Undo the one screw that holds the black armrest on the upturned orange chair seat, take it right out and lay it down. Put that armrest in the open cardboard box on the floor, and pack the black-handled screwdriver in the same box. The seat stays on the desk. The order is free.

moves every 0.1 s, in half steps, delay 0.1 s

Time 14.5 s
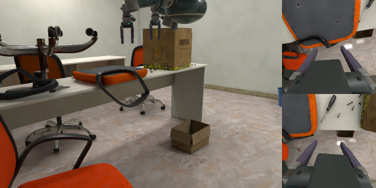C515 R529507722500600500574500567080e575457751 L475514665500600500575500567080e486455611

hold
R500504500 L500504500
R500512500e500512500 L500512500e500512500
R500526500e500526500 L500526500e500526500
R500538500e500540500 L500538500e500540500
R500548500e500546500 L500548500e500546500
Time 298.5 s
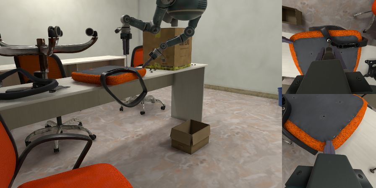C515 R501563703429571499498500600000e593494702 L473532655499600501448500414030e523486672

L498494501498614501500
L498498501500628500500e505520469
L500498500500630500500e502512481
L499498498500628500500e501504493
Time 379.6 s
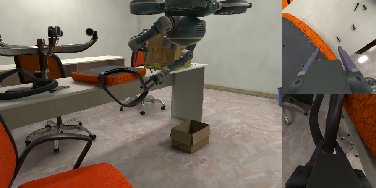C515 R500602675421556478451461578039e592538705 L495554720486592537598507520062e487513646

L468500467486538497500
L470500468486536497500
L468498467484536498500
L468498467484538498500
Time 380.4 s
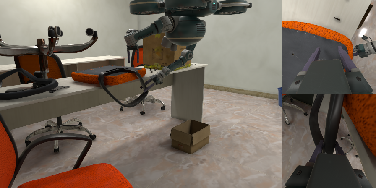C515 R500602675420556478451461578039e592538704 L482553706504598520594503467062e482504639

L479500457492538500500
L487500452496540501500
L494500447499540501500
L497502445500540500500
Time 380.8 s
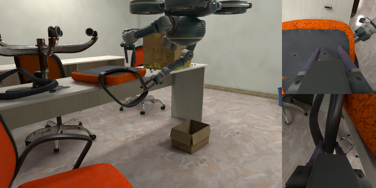C515 R500602675420556478451461578039e592538705 L479553696508599514582501443062e482501633

L499502443501540499500
L500502442503540500500
L502502443503540500500
L502500443503540500500
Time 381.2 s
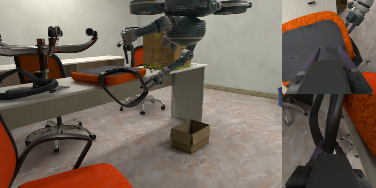C515 R500602675420556478451461578039e592538705 L479553685512598513564502423062e483498623

L500500445503540500500
L500500442503540500500
L500502442503540500500
L500502442503540500500
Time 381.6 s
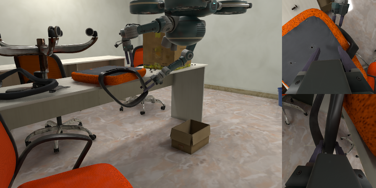C515 R500602675420556478451461578039e592538705 L478553673515598511540505409062e485493613

L502502443501540499500
L502500443501540499500
L499500443503540500500
L499502446503538500500
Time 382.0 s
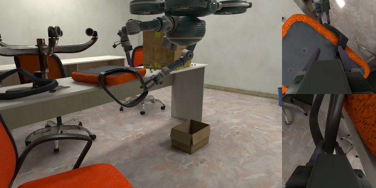C515 R500602675420556478451461578039e592538705 L478553662518598509514506401062e488486606

L500502450501536501500
L503500462500528500500
L502500473501520499500
L500500486
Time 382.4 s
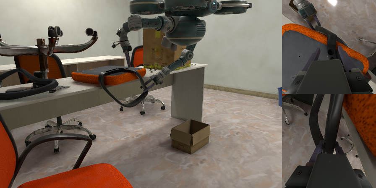C515 R500602675420556478451461578039e592538705 L478553654519598506494507400062e491481602

hold
hold
hold
L503510500501506504500
L504520499503512506500
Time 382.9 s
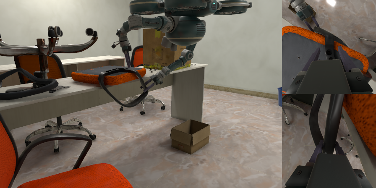C515 R500602675420556478451461578039e592538704 L478554653519598506491508401062e491480602

L506530497503514506500
L504536499504512504500
L506538500
L507536502
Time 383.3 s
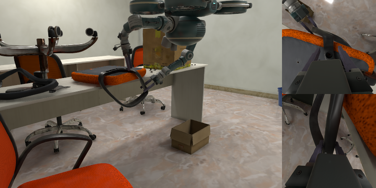C515 R500602675420556478451461578039e592538704 L479561653517598507483510402062e491481602

L506522503
hold
L500500500
L500500500500500500460
L500500500500500500460
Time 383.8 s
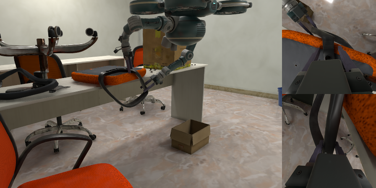C515 R500602675420556478451461578039e592538704 L480563653516598507483510402062e491482602

L500500500500500500460
L500500500500500500460
L500500500500500500460
L501500501500500500460
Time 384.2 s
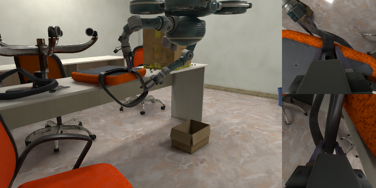C515 R500602675420556478451461578039e592538704 L480563653516598507483510402037e491482602

L500502497500500500490
L500502497500500500490
L500502497499500499490
hold
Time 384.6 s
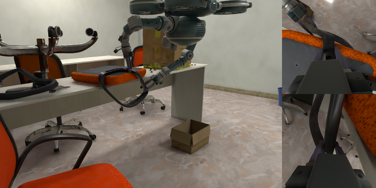C515 R500602675420556478451461578039e592538704 L480563653517598507483510402037e491482602

hold
hold
hold
hold
R501502501500500500531
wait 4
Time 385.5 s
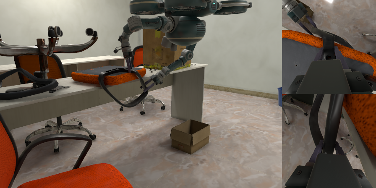C515 R500603675421557478450461577048e592538705 L480563653517598507483510402037e490482602

hold
hold
hold
hold
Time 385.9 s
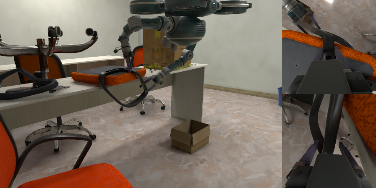C515 R500602675421557478450461578070e592538705 L480563653517598507483510402037e490482602

R500500497
R508494500
R525482506
R550470516500502497500
R577462523502502493500 L501502499
R594468530506504486500
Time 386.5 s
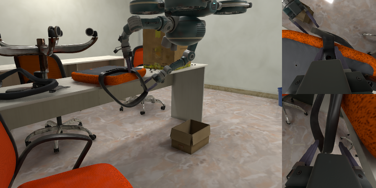C515 R507598677421557478451461578070e602541713 L480563653517598507483510402037e490482602

R602484538509506475500
R603500543514508468500
R602508547515510464500 L501502499499500501500
R603510545517510462500
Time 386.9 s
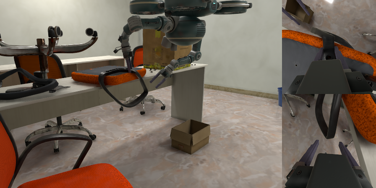C515 R527595685431572486447465577070e616540721 L480563653517598507483510402037e490482602

R603510545515510461500
R605510547515510461500
R602510547515510464500
R603508545517510462500
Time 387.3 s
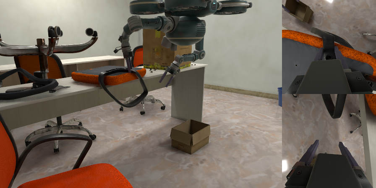C515 R547597694452587498444471578070e624538725 L480563653516598507483510402037e491482602

R605508547515512461500
R603506545514512462500
R596506544514510465500
R581504536514508471500
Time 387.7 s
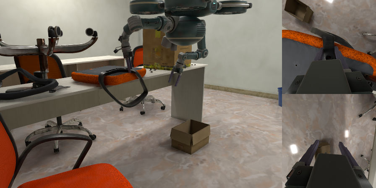C515 R567598703475596510443477579070e630535727 L480563653516598507483510402037e491482602

R560504526511506476500
R538502517506504486500
R518502508
hold
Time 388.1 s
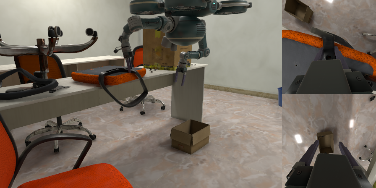C515 R578598708488598516443480580070e632534728 L480563653516598507483510402037e491482602

hold
hold
L509488495499498499500
L517476489496494498500
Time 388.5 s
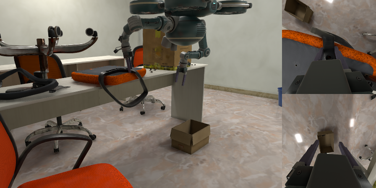C515 R578599708489598516443480580070e632534727 L480563653517598507483510402037e491482602

L533472477492488497500
L548478469489484494500
L569490462489478491500
L580500463490474490500
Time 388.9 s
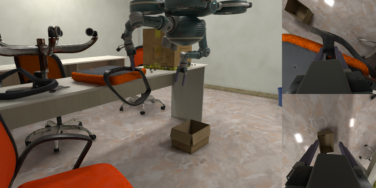C515 R578598708489598516443480580070e632534727 L490559648520598504494505400036e494475599

L590510467492470491500
L590520476492466491500e514488489
L576530497495462491500e503516494
L558540517497462494500e487538507
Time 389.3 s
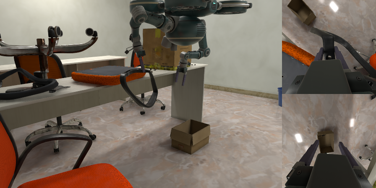C515 R578598708489598516443480580070e632534727 L507563643524597506519501402036e497471596

L543548534497462497500
L537550539497462497500
L534552542497460497500
L533552541499460499500
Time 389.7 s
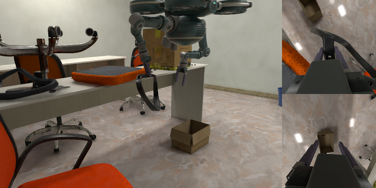C515 R578598708489598516443480580070e632534727 L515574651522597512544501410036e492482600

L533552541499460499500
L534550539499460499500
L534552539497460497500
L534552539497462497500
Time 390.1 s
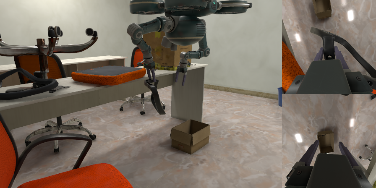C515 R578598708489598516443480580070e632534727 L521585659517597518568502426036e490497606

L533552541497462497500
L533550541497460497500
L534550539499460496500
L533548541499462496500
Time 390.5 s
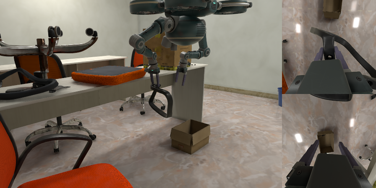C515 R578598708489598516443480580070e632534727 L528596668512597523586502448036e494513612

L529544539497462497500
L524540540497462497500
L521534540500462497500
L519530540500462497500
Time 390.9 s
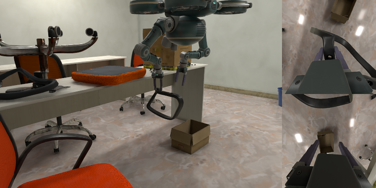C515 R578598708489598516443480580070e632534727 L533605676505597525596502474036e502525618

L514526541500462497500
L513526543500460497500
L514526541500462497500
L514526541500462497500
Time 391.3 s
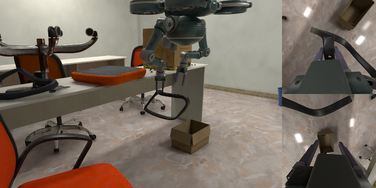C515 R578599708489598516443480580070e632534727 L536611684498597526600502502036e511533624

L514526541500462497500
L513526543502462496500
L514526541502462496500
L514524541500462497500
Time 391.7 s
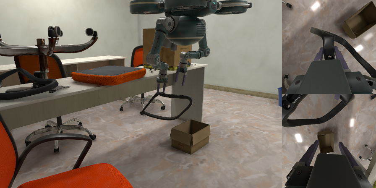C515 R578599708489598516443480580070e632534727 L538617693491596525596502529036e522539631

L514524541500462497500
L514526541502462496500
L513526540502462496500
L513526540500462497500
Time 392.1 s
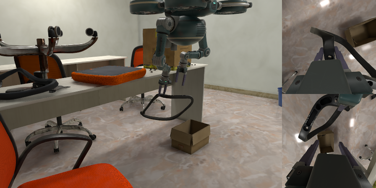C515 R578599707489598516443480580070e632534727 L541623701484596521584502554036e532541641

L514524541502462496500
L514524541504462496500
L515518533509468492500
L513512526512476486500
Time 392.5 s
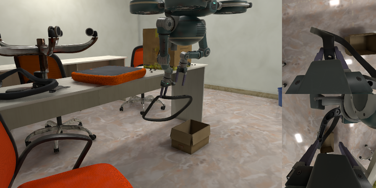C515 R578598708489598516443480580070e632534727 L543628709481596519567499574036e541540653

L508504517516484482500
L505498511520488481500
L504492507525492482500
L505490506523492481500e474508458
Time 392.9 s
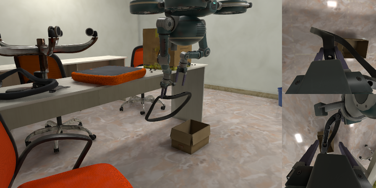C515 R578599708489598516443480580070e632534727 L545629711491595530558481579036e539541648

L504490504522494482500
L504490507523494481500
L503490506525494482500
L503490506522492482500
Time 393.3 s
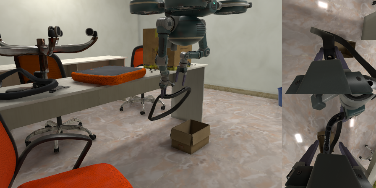C515 R578599707489598516443480580070e632534727 L546627712501590544551462577036e535542641

L503492506519494485500
L503492506513496488500
L500496503509498495500
L500496500506498497500
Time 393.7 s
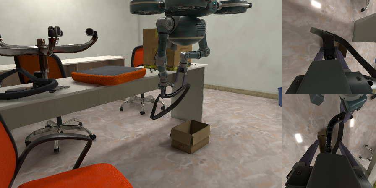C515 R578599707489598516443480580070e632534727 L546626713506586551546452575036e533542638

hold
L503496500503500494500
hold
hold
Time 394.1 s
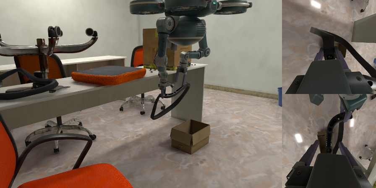C515 R578599707489598516443480580070e632534727 L546626713507585552545451575036e533542638

L500496503506500497500
hold
hold
L500498500
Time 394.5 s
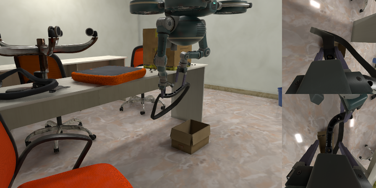C515 R578599707489598516443480580070e632534727 L546626713507585553545450574036e533542638

E502500
E505500
E507500
hold
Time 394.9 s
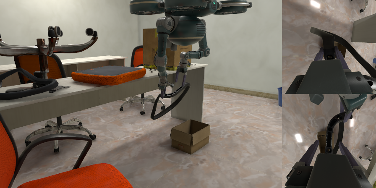C515 R578599707489598516443480580070e632534727 L546626713507585553545450574036e533542638

hold
hold
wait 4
R497520505
R495542510499498499500
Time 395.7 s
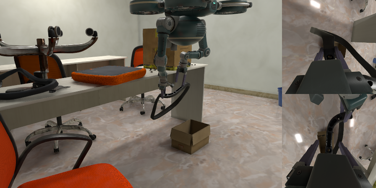C515 R578599708489598516443480580070e632534727 L546626713507585553545450574036e533542638

R494558514497498497500
R492562515
R492562512
R492558509
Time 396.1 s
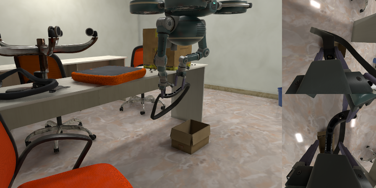C515 R577610710490598515442482580070e629535727 L546626713507585553545450574036e533542638

R495550507
R495540507
R497522505
hold
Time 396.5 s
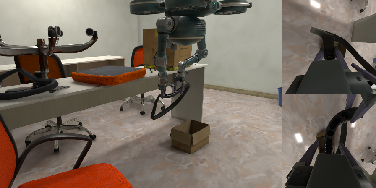C515 R576620711490598515442482580070e627537725 L546626713507585553545450574036e533542638

hold
R501500501500498500460
R501500501500498500460
R500500500500500500460
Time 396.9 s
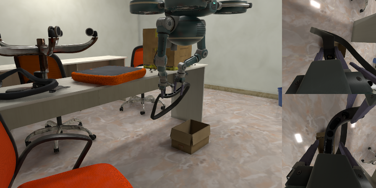C515 R576620712490598515441482579068e627537725 L546626713507585553545450574036e533542638

R500500500500500500460
R500500500500500500460
R501500501501500499460
R500500500500500500460
